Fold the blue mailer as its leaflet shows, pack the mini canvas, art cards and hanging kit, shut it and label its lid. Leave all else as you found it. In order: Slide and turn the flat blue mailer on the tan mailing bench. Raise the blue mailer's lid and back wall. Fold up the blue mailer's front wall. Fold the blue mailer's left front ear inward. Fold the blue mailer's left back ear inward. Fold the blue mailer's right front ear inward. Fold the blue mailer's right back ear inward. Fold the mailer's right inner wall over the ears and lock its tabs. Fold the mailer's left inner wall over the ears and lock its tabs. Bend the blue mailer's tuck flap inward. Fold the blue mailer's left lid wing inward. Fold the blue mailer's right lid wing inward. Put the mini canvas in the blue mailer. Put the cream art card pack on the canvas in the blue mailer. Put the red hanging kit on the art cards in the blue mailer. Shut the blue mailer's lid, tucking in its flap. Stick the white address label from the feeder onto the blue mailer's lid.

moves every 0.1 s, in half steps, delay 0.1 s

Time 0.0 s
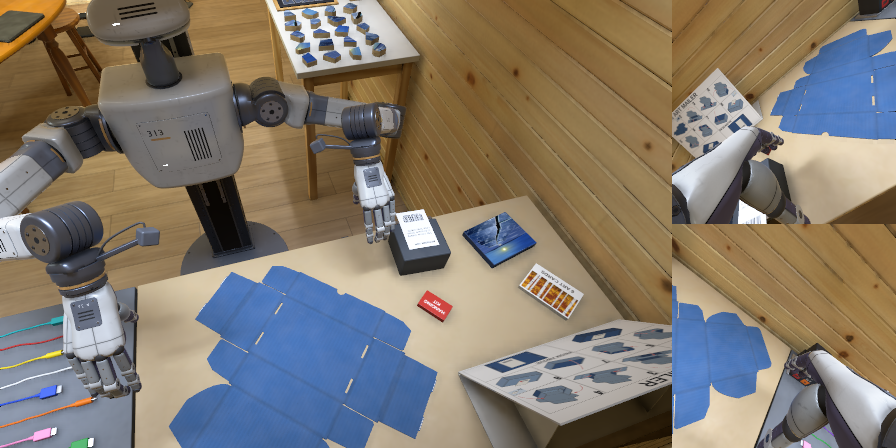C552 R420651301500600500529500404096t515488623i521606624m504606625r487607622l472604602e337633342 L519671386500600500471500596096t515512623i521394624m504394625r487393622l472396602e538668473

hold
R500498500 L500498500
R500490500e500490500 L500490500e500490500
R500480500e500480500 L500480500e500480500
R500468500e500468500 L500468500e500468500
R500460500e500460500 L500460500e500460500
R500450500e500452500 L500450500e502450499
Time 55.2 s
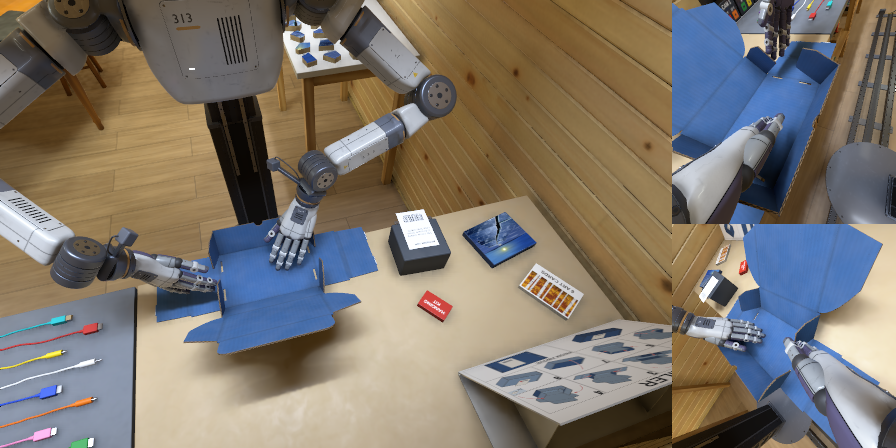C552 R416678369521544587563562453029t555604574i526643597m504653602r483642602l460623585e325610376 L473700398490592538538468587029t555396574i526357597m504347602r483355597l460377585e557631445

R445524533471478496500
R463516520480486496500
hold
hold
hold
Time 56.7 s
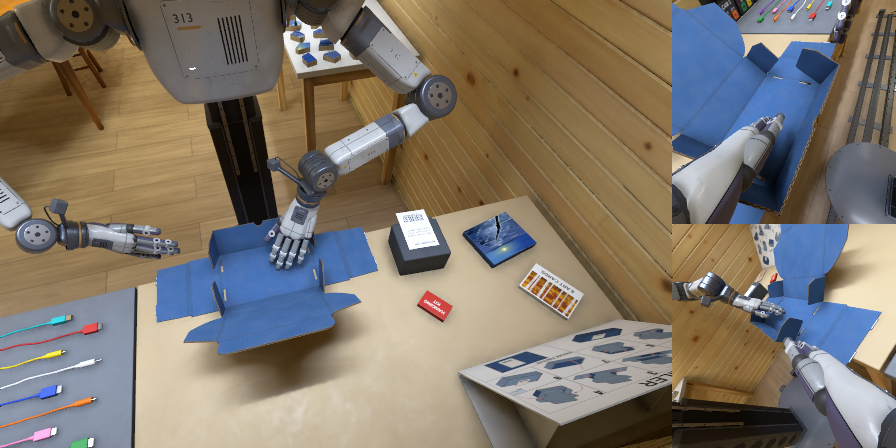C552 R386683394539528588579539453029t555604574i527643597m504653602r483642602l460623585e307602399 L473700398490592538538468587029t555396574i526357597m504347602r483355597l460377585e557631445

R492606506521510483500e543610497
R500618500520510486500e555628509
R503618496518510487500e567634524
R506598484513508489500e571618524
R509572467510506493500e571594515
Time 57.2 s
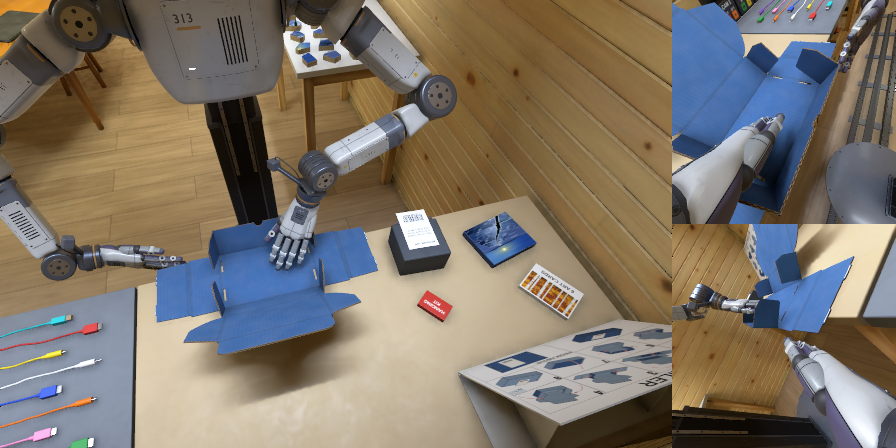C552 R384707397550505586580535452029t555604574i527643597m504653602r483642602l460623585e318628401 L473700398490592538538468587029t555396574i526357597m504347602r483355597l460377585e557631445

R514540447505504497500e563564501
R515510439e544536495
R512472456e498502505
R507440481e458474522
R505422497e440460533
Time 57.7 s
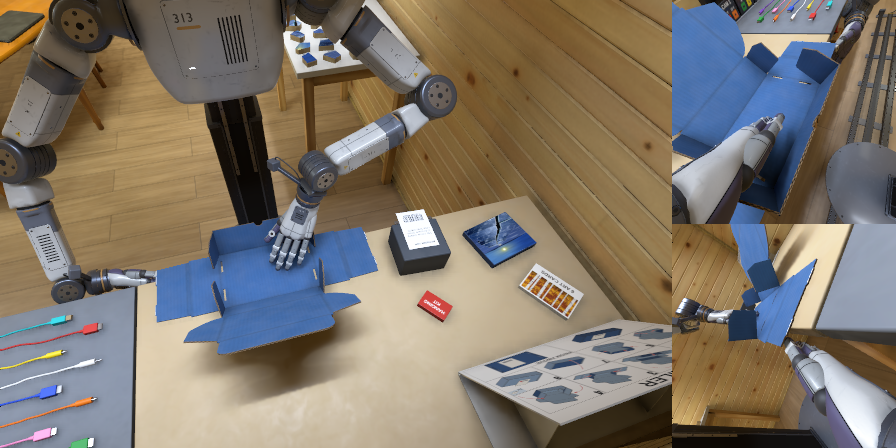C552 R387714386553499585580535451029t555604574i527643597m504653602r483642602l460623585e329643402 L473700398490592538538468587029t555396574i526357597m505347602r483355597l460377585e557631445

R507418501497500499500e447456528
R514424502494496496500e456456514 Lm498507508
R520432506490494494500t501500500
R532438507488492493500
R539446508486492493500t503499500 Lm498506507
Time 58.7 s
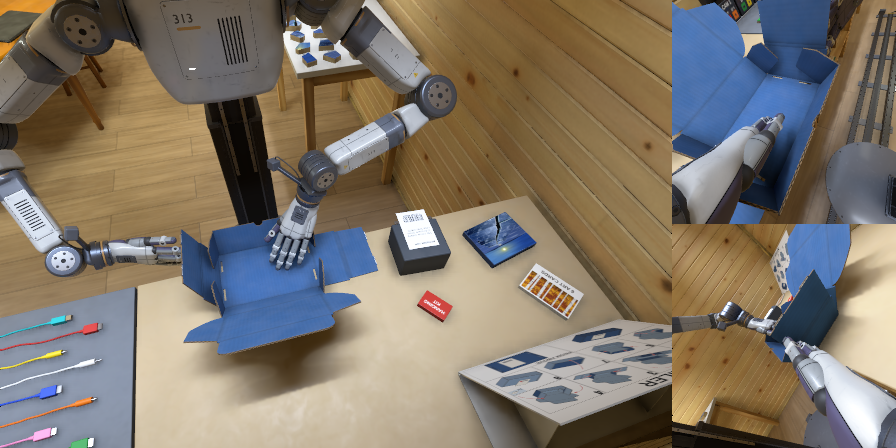C552 R401685390545510589586521454030t556604574i525645596m504653602r483642602l460623585e315629407 L473700398490592538538468587029t555396574i526357597m504346602r483355597l460377585e557631445

R508500503i500499501m501499502 Lm498506506
R474504492
R442506486500502500500 Lm498505505
R424508481500504500500m501500500e485474501
R419508479i500500499 Lm497506506
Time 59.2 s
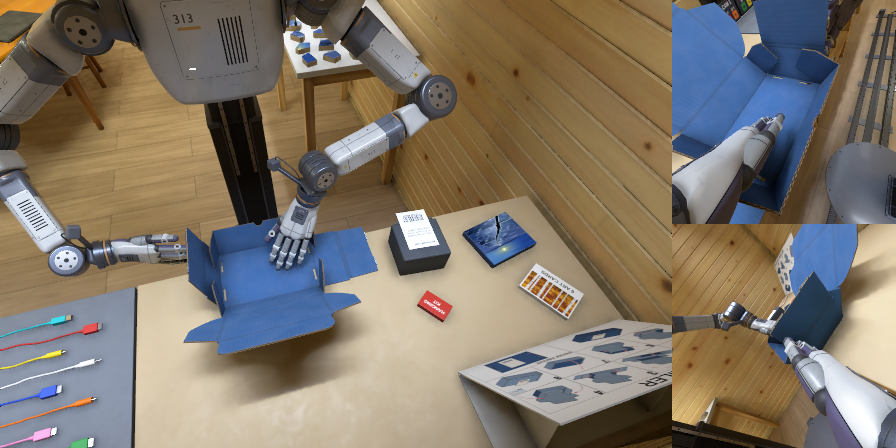C552 R399685390545510589587519454029t555604574i526644597m504652603r483642602l460623585e315629408 L473700398490592538538468587029t555396574i526357597m505346602r483355597l460377585e557631445

R421510478500502500500i501500500
R426508484500504500500
R446506526500506500500 Lm498507507
R469502570498508501500i500499500
R488500596496508500500e462456547
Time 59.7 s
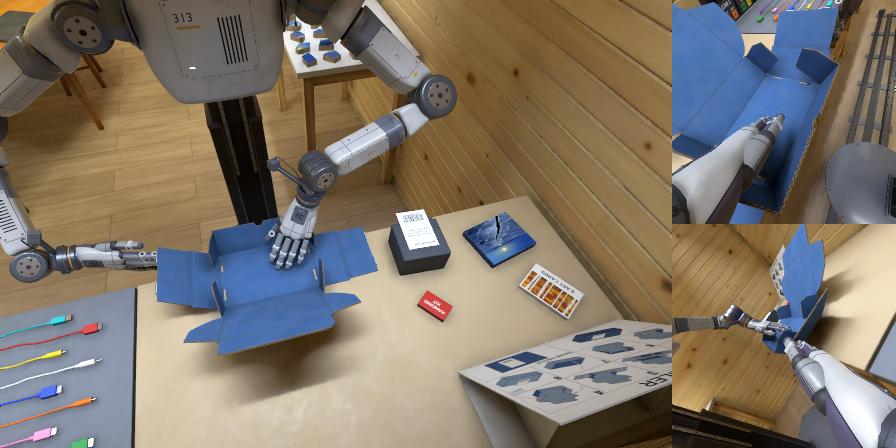C552 R381687388549510587585519450029t555604574i527644597m505653602r483642602l460623585e311624410 L473700398490592538538468587029t555396574i526357597m504346602r483355597l460377585e557631445

R504498600496508500500e468466558
R532498589497510499500e481490567
R557498573499510498500e494510567 L503502505
R574498558498508496500i499500501e504524554 L503472505m498507508
R583498549498506496500 L503438505508498498500
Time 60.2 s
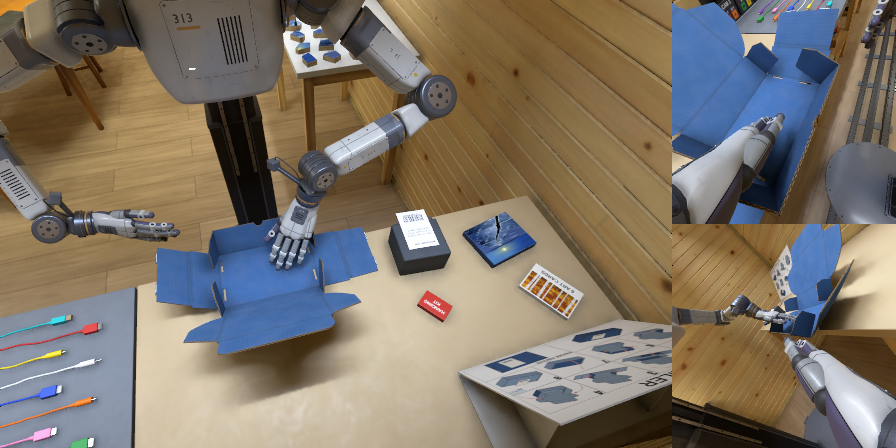C552 R385687410556512582580517443029t555604574i527643596m505653602r483642602l460623585e305618424 L473700398490592538538468587029t555396574i526357597m504347602r483355597l460377585e557631444

R589498546498506496500 L505420502507490510500m499502503
R589500546501508497500 L507422505507482523500m501496495
R592508536 L511426508504476531500m502495494
R597514522500504500500i500500499 L512430512505476533500m502496495e537452555
R600518510498504501500 L525442510505478533500e538444562
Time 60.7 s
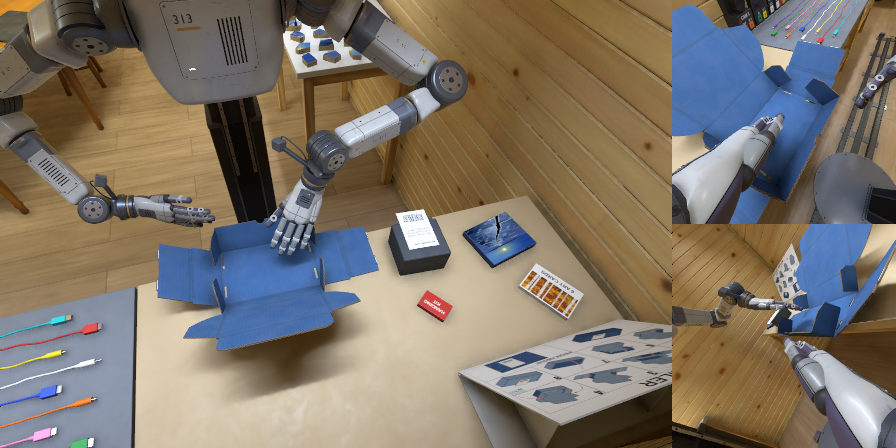C552 R407687422561510579578515439029t555604574i526643597m505653602r483642602l460623585e308627432 L474683400475588540532468589028t555396574i526357597m503349605r483355597l460377585e563624449

R601522507 L544452508504480536500m500499499
R599522508500504500500e551562496 L569470509504486536500
R598520511e554560492 L592484511503488539500e524436593
R594516511i500500501e554554492 L605492512504490540500e512454590
R588512507498502501500e551548491 L607496511504490540500e503470576
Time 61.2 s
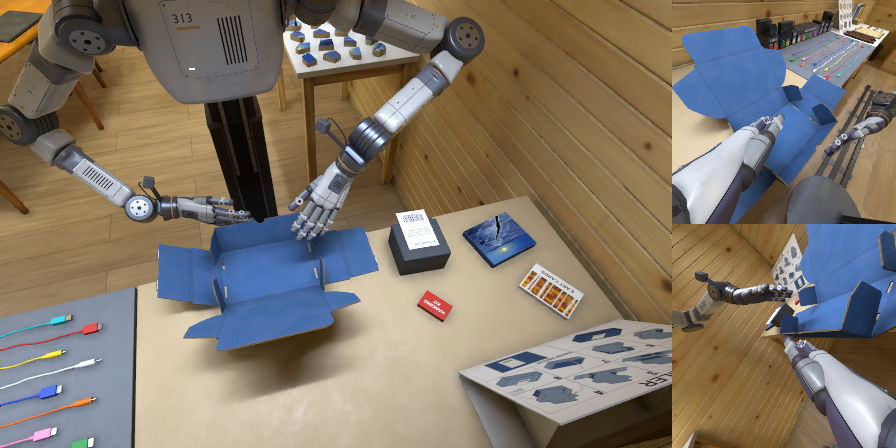C552 R432692424562510577576514437029t555604574i526643596m505653602r483642602l460623585e321643432 L486672402444574537528474593029t555396574i526357597m504347602r483355597l460377585e571608468

R577504503e545538487 L604494510502492541500
R567498501e539530484 L597494509501492539500
R562494499e535526481 L564494505500494527500
R558492501i500500499e533522482
R536494501e523514487
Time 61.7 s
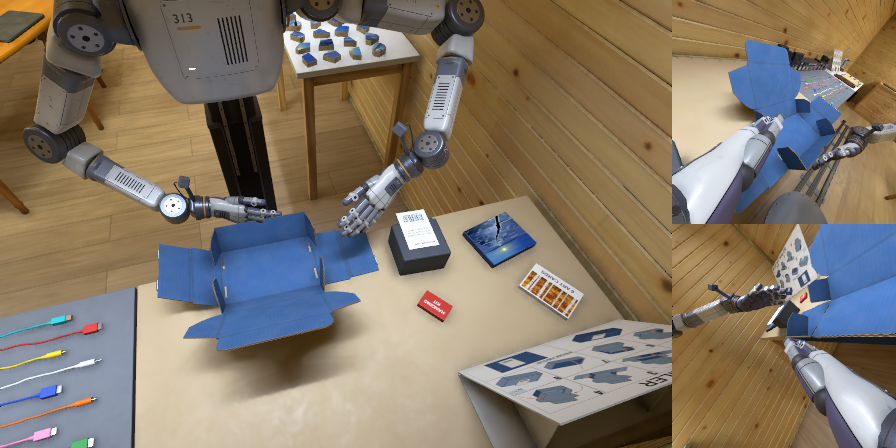C552 R451693425563511577576514436029t555604574i526643597m505653602r483642601l460623585e332653429 L509670405422553533527482594029t555396574i526357597m504347602r483355597l460377585e571602481

R513498500e508506494
hold
Ri500501500
hold
hold
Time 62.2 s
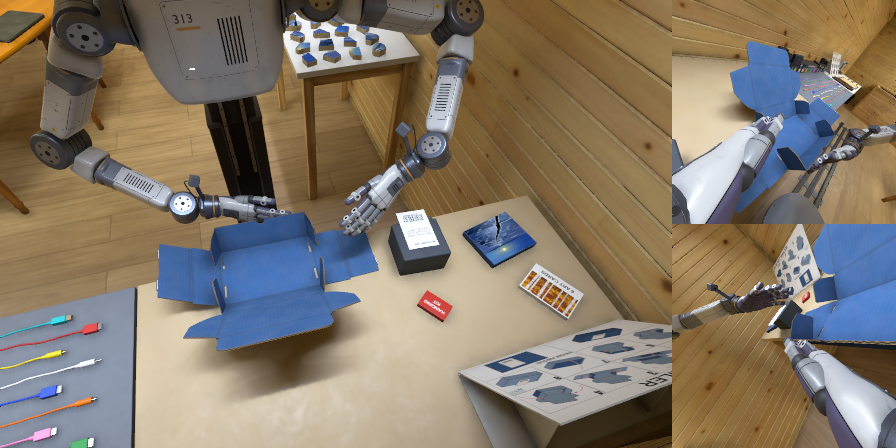C552 R456692425563511577576514436029t555604574i526643596m505653602r483642601l460623585e335655427 L509670405421552533528482594029t555396574i526357597m504347602r483355597l460377585e571603481

hold
L499500503
L498498505
hold
hold
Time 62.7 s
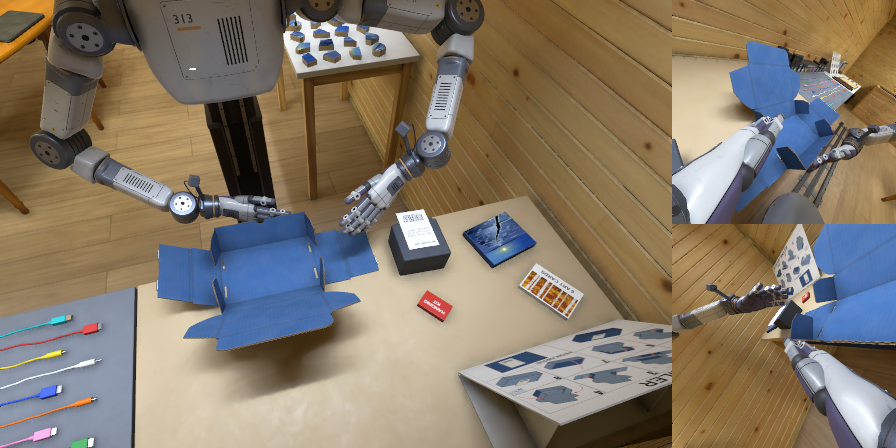C552 R456692425563511577576514436029t555604574i526644597m505653602r483642601l460623585e335655427 L509670405421552533528482594029t555396574i526357597m504347602r483355597l460377585e571602481

R501500502
hold
Lt501500500
Lt516511504i499502502m500501501r500500501
Lt530540519i497506506m500507504r501502502l501500500
Lt520573534i496511508m500513506r502505503l503499500
Lt483597537i496511507m500518504r504511506l506499499
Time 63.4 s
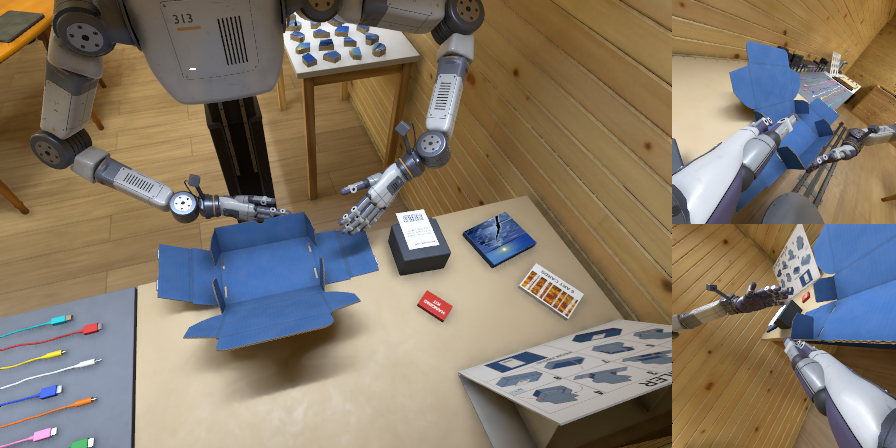C552 R456692426563511577575514436029t555604574i526644597m505653602r483642601l460623585e335655427 L509670405421552533528482594047t579419586i524361601m504352606r483357599l461377585e572602481

Rr500499500 Lt440597518m500515501r504511505l507498499
Rr500503496 Lt439568498l506499499
Lt459534490
Lt484514491i500500501
hold
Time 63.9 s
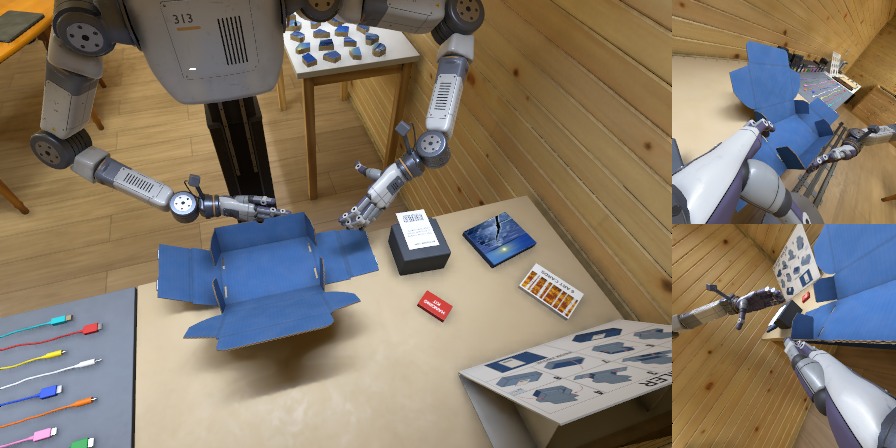C552 R456692426563511577575514436029t555604574i526644597m505653602r483642602l460623585e335655427 L509670405421552533528482594096t518533611i521370606m504370608r488369605l469376584e572602481

L500504491500496500500t499498502i500505505m500505505r500506505l502503504
L503518459504482503500t499496504i500506505
L504532425504468505500t499496504i500506505r500506505
R499500498 L503540405506462504500t500496503i500504503m500504503l501503503
L503542399506460504500t500497501m500502500r500502501
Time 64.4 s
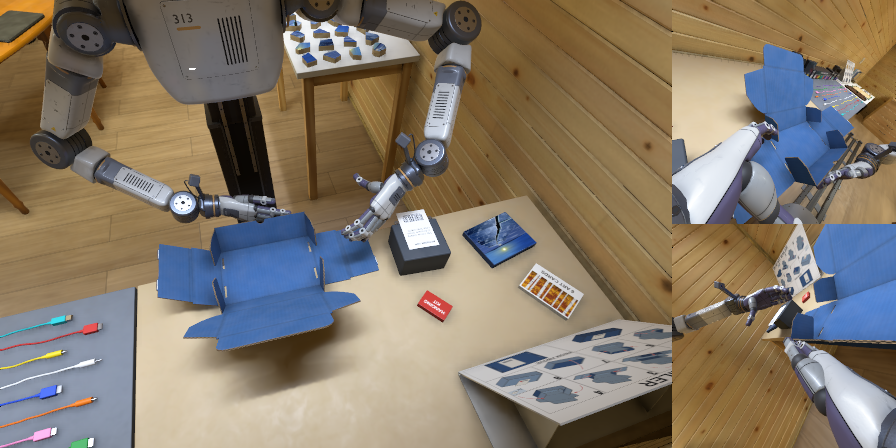C552 R456692426563511577575514436029t555604574i526644597m505653602r483642601l460623585e335655427 L509674395416550523514480597096t515532612i521376612m504375613r488375610l471379588e571607479

L504540396506458504500t500485507i500509504m500505502
L502540397504458505500t500498501i500502501m500501500
L504540396504458505500t500492505i500506503m500503502e482542444
L495540402507462505500t500507497i500495498m500498500
L470534428514470507500t500498501i500501501m500501501
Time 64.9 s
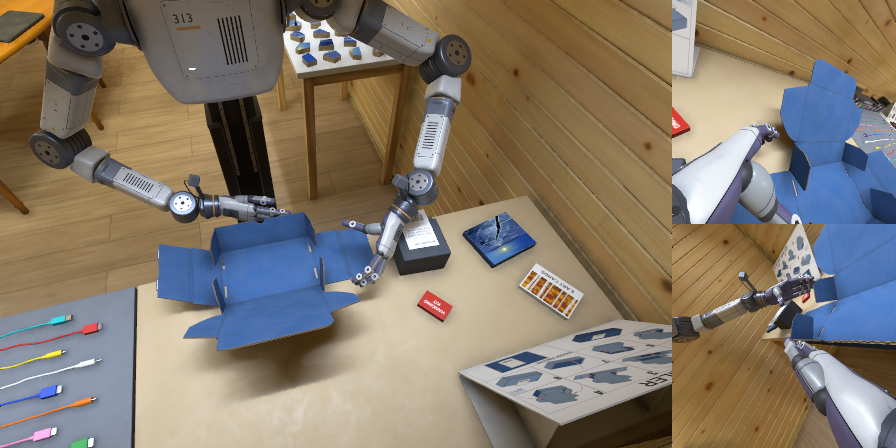C552 R456692426563511577576514436029t555604574i526644597m505653602r483642601l460623585e335655427 L510684368411545494481475595096t515522617i521383616m504379615r488377611l471381590e566620467

L438530459519478511500t500506496i500495498m500498500
L413522489520488515500
L406518503519494513500i500497498
L439510507512498507500t500502499
L477504502
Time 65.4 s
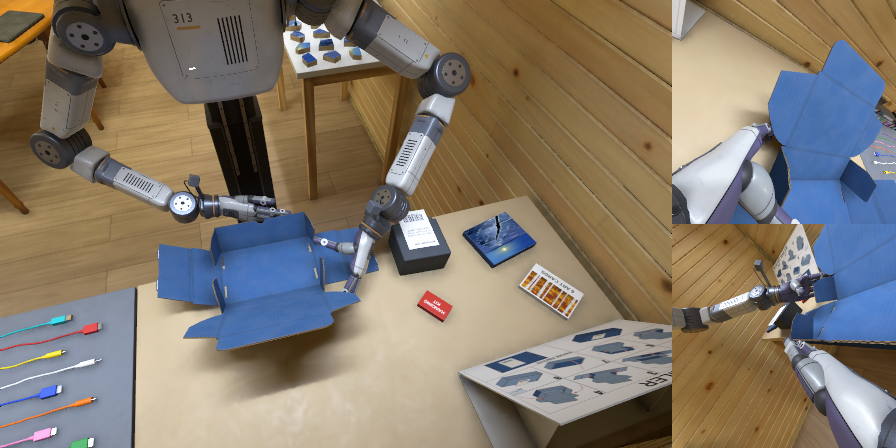C552 R456692426563511577576514436029t555604574i526644597m505653602r483642601l460623585e335654427 L493689361408538489472458587096t515528614i521378614m504377615r488377611l471381590e564623453

Rr500499500
Rr499503496
hold
R505498502500502500500 L493498508
R513496505500504500500 L481498520
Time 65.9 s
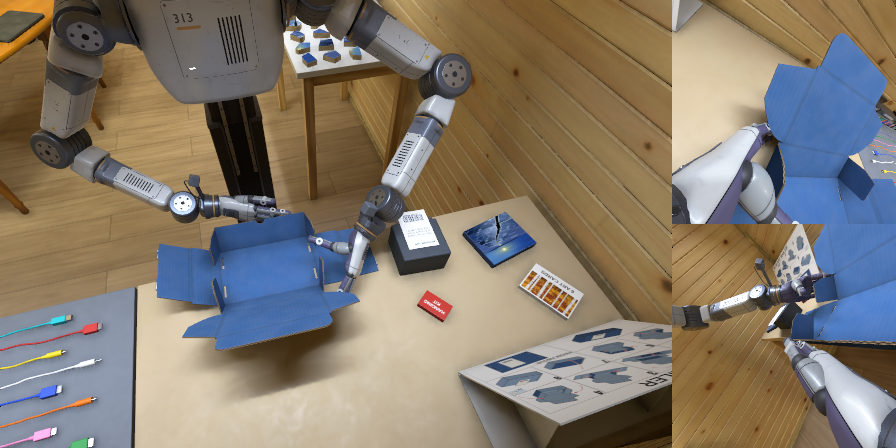C552 R456692425563511577575514436029t555604574i526644597m505653602r483642602l460623585e335654427 L492690361408537489472457586096t515529613i521378613m504377615r488377611l471381590e564622450

R517492494500504500500r500503496 L476498525494498505500
R517490474 L482498522488494512500e484548554
R513490458 L489498519484492519500e468576582
R512492452 L492496515483490519500e452586589
R512492450i501501499 L493498512480490518500i500501501
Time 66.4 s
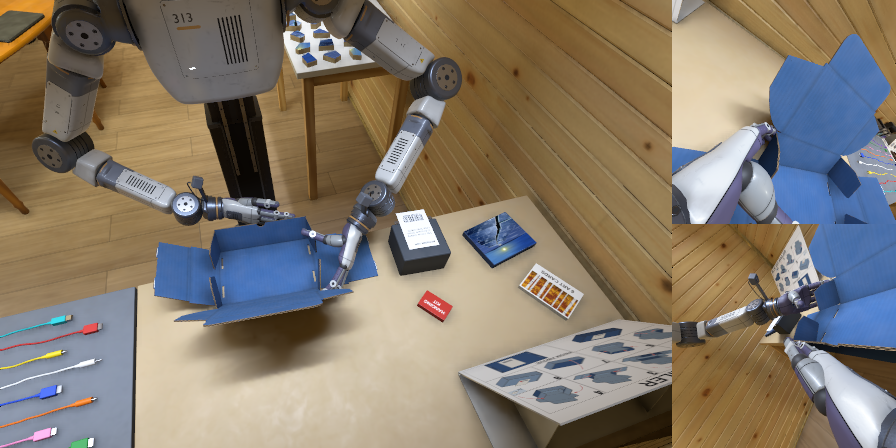C552 R460690420565511576574514434029t555604574i527643598m505653602r483642601l460623585e337655424 L487689366406528483473462588096t515529613i521377613m504377615r488377611l471381590e561629459

R512490450 L495500509476492516500i500502501
R510492460 L501504506475494508500
R505496478m500502498 L501510506476496500500
Rm500503497 L501514506478498495500m499501500
L498516505478500495500i499501501m499502500
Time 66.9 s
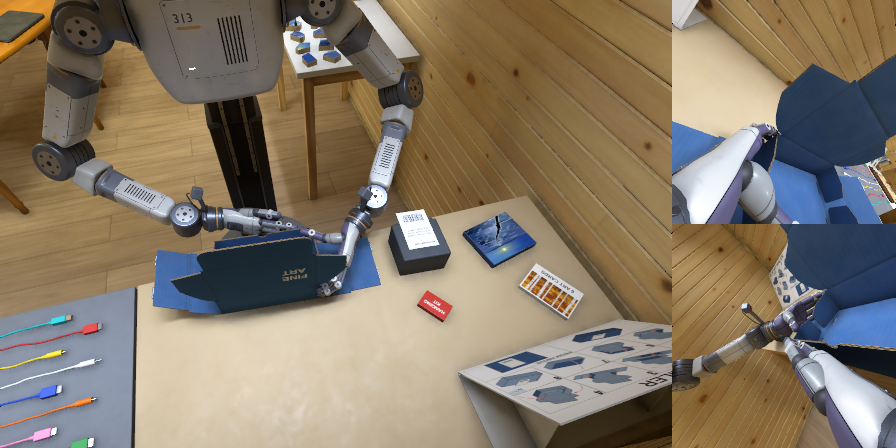C552 R462688412565511576574514435029t555604574i527644597m504652604r483642601l460623585e340656418 L487689367405517474471478593096t515529613i522378613m505376615r488376610l471381590e545648477

Rm500503496 L498516505477500493500
L498516505479500492500
Rm501503496 L498516505483500493500
Lt492500500
R479498508498500501500 Lt491501500m500501501
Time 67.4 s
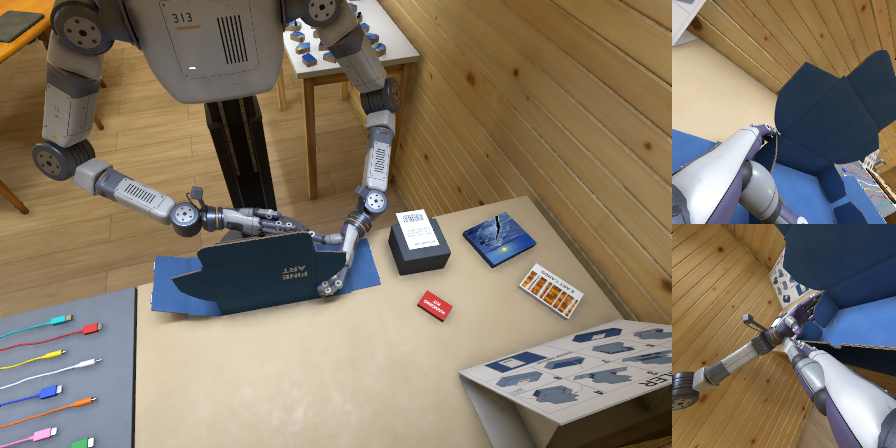C552 R462688412564511576574514435029t555604574i527644597m504653603r483642601l460623585e340656418 L487691368406517471470495595096t526528614i520378614m503377614r488377611l471381590e533655481

R441494526495500503500m502503496e444470518 Lt488501499i501502500
R405492532487496506500m501501499e416446520 Lt485501499m500501501
R386488521478494510500m500499502e407426509 Lt483501499
R382484503475490512500 Lt482500499m501501500
R385484495474490515500m499498502 Lt481501498
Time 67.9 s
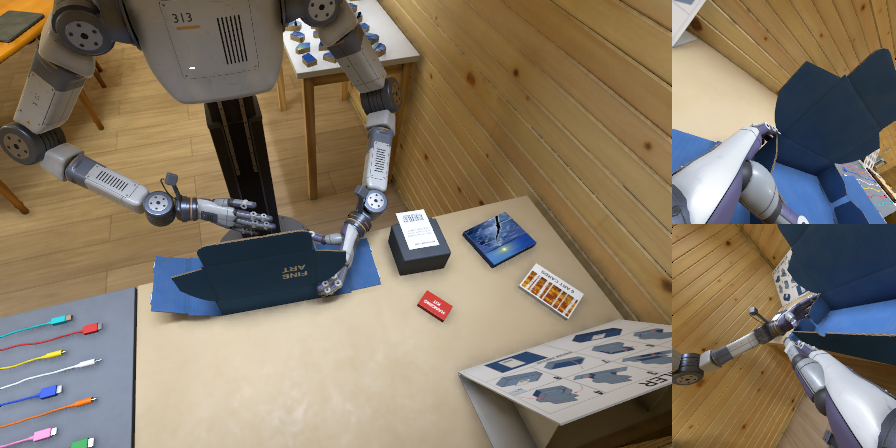C552 R443687416562523575575511435030t555604574i527644597m505655600r483642601l460623585e326646421 L487691368406518471470494595096t525529613i521378613m504377615r488377611l471381590e533655481

R384484493474488515500 Lt480500498
R382486494472490516500 Lt487497501i500501500m500502501r500505504l501504504
R389496491471488509500 Lt491491505i500503502m500503501
R399512484470484503500 Lt493484508i500507504m500505502
R411526476470480497500i499500500e478458506 Lt493482507i500508504m500506502r500504502
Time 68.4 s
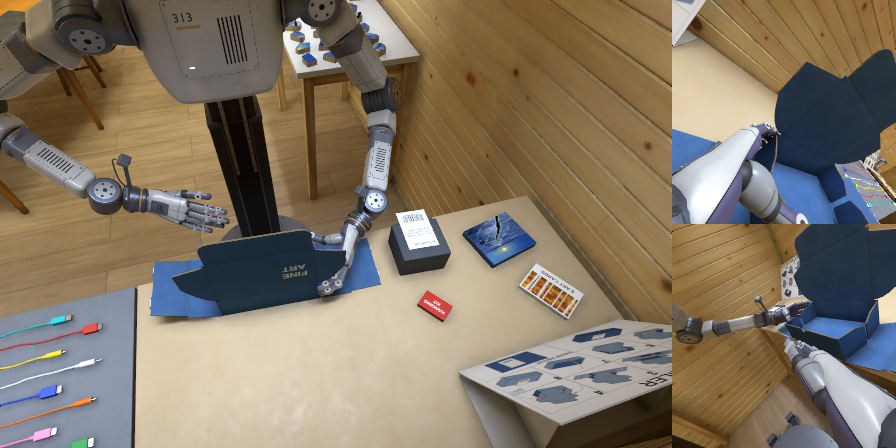C552 R413685414551547572580504440030t555604574i527644596m504653602r483642601l460623585e307622421 L487691368406518471470494595096t525525616i521379613m504378615r488379613l472384593e534655481

R417534471468480493500e490480507 Lt491489505i500506503
R418540468464480490500e495492509 Lt490497501m500504502l500502502
R420542467464478490500 L495508503496500500500t489502499i500502502r500501501l500503503
R421540465464478490500 L495508503t489505498i500501501m499502502
R422538462465478492500 Lm499502502l500503502
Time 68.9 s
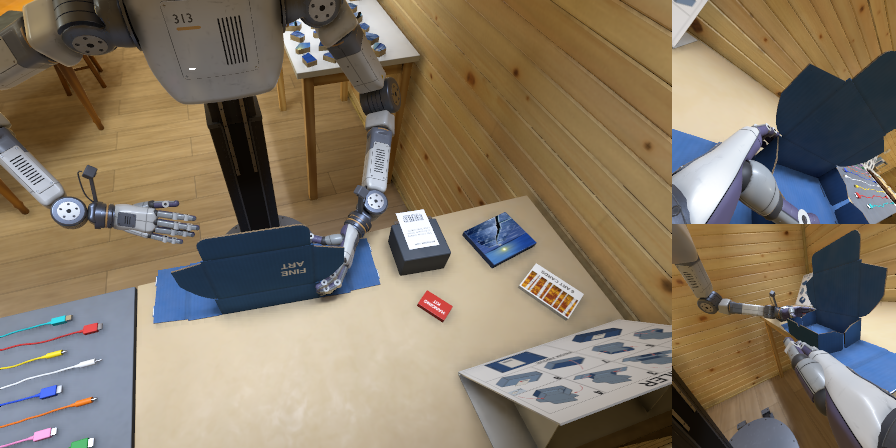C552 R392695406543564563589483457030t555604574i526644597m504653602r483642601l460623585e304616423 L487691368406518471469495595096t527515619i521382616m505382617r488382615l472387596e532656482

R424536461465478492500 Lt489506499i500501501r499501500l500502502
R426536460465478492500 Lt489505498
R440532449467480491500 Lm500502501l500501501
R463526431468482493500 Lr500499500
R491520411470484492500e529546468 Lt488503499
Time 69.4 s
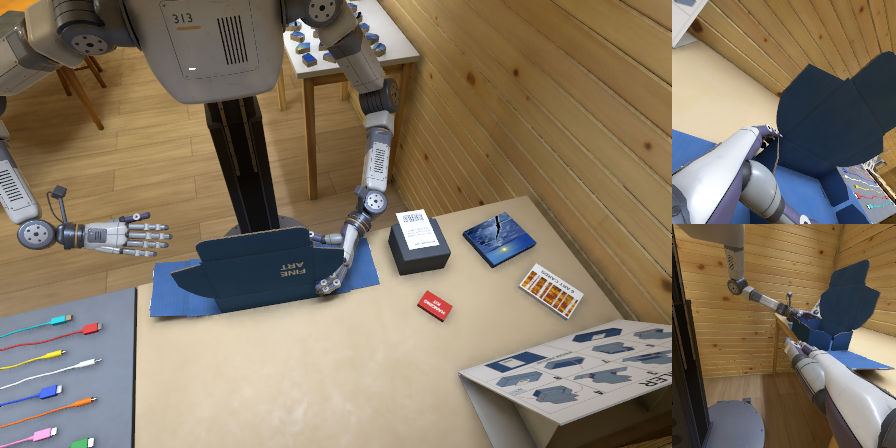C552 R375704395539578549592467480030t555604574i526644597m504653602r483642601l460623585e305620425 L487691368406517471469495595096t527520618i521382617m504382619r487383615l472390598e532656482

R513516398472486493500e538552455
R527512390473488495500 Lr500501500
R533508389473490495500 Li499500500
R541494401475490494500 Lt489502499
R555468420476492492500 Lr500499500
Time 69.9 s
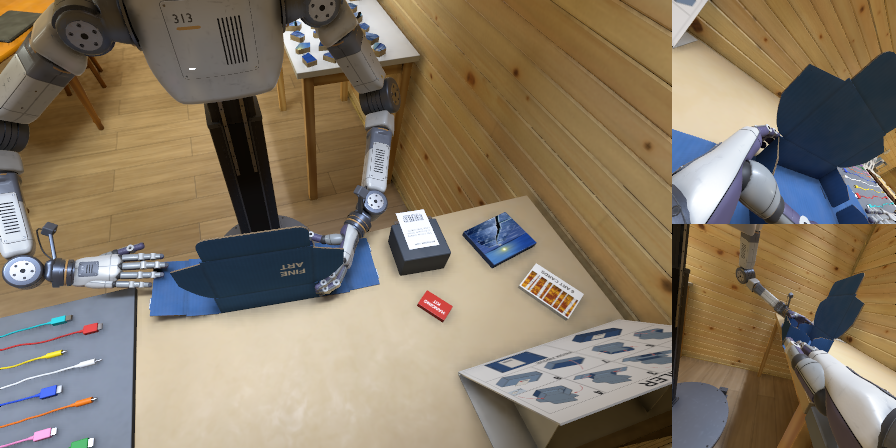C552 R379707368539586533591459500030t555604574i526644597m504653602r483642601l460623585e315633414 L487691368406517471469495595096t526521617i521382617m504382619r487383615l472390598e532656482

R566446444478492491500
R572436470482494491500 Li501500500
R573440485485496492500e499494489
R569456496489498492500 Lr500501500
R564468498490498494500
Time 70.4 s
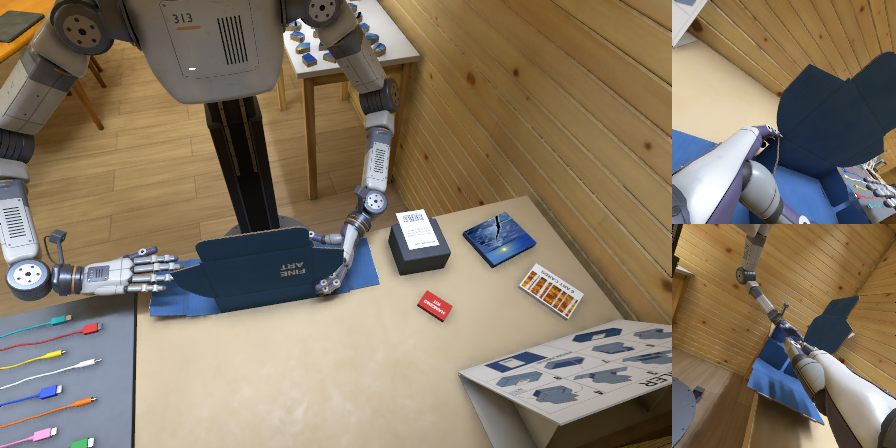C552 R396695357544587522588453512030t555604574i526644597m504653602r483642601l460623585e320636408 L487691368406517471469495595096t527522617i521382616m504382619r487382615l472390598e532656482

R564474500492496493500
R551480500493496495500 Lr500499500
R529490500
R507498501
Rr500499500
